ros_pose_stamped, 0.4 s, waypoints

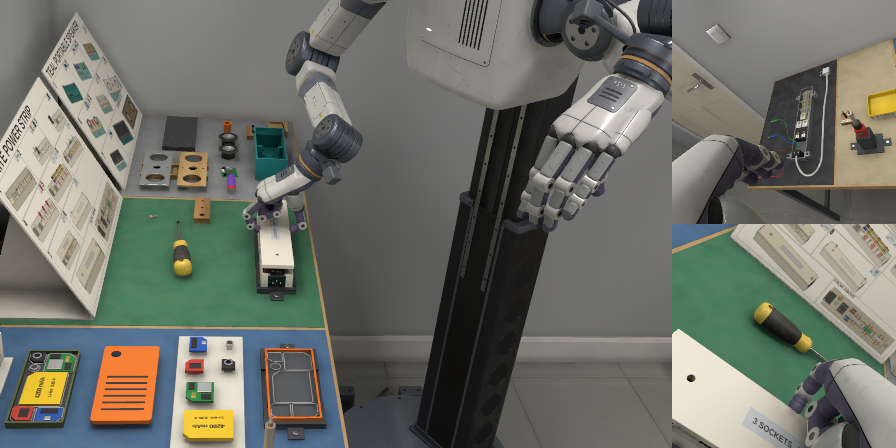R 323 -198 54, 0 0 -100, 85 -53 0, 35, tips 15 13 113, 15 80 112, 6 45 63, -10 42 56, -22 42 51. L 428 455 466, 0 0 -100, -100 0 0, 96, tips 15 12 123, 21 -106 124, 4 -106 125, -13 -107 122, -28 -104 102. Base. Camera 1131 881 846, -58 -65 -49, -78 62 10
right_pose: {position: {x: 0.3228, y: -0.1984, z: 0.0538}, orientation: {x: 0.874, y: 0.486, z: 0.001, w: 0.001}}
right_gripper: {position: 0.0348}
right_thumb: {thumb_x: 0.0147, thumb_y: 0.0126, thumb_z: 0.1130}
right_index: {index_x: 0.0150, index_y: 0.0797, index_z: 0.1121}
right_middle: {middle_x: 0.0060, middle_y: 0.0451, middle_z: 0.0627}
right_ring: {ring_x: -0.0099, ring_y: 0.0420, ring_z: 0.0563}
right_little: {little_x: -0.0219, little_y: 0.0416, little_z: 0.0507}
left_pose: {position: {x: 0.4283, y: 0.4551, z: 0.4661}, orientation: {x: -0.707, y: 0.707, z: 0.000, w: 0.000}}
left_gripper: {position: 0.0960}
left_thumb: {thumb_x: 0.0150, thumb_y: 0.0120, thumb_z: 0.1231}
left_index: {index_x: 0.0211, index_y: -0.1056, index_z: 0.1242}
left_middle: {middle_x: 0.0040, middle_y: -0.1062, middle_z: 0.1253}
left_ring: {ring_x: -0.0126, ring_y: -0.1069, ring_z: 0.1215}
left_little: {little_x: -0.0282, little_y: -0.1044, little_z: 0.1022}
base: {forward: 0.0000, left: 0.0000, turn_left: 0.000}

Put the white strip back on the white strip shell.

right_pose: {position: {x: 0.3229, y: -0.1984, z: 0.0443}, orientation: {x: 0.872, y: 0.490, z: 0.000, w: 0.001}}
right_gripper: {position: 0.0196}
right_thumb: {thumb_x: 0.0157, thumb_y: 0.0272, thumb_z: 0.1104}
right_index: {index_x: 0.0169, index_y: 0.0663, index_z: 0.1085}
right_middle: {middle_x: 0.0060, middle_y: 0.0444, middle_z: 0.0635}
right_ring: {ring_x: -0.0104, ring_y: 0.0415, ring_z: 0.0569}
right_little: {little_x: -0.0213, little_y: 0.0408, little_z: 0.0514}
left_pose: {position: {x: 0.4284, y: 0.4550, z: 0.4661}, orientation: {x: -0.707, y: 0.707, z: 0.000, w: 0.000}}
base: {forward: 0.0000, left: 0.0001, turn_left: 0.000}
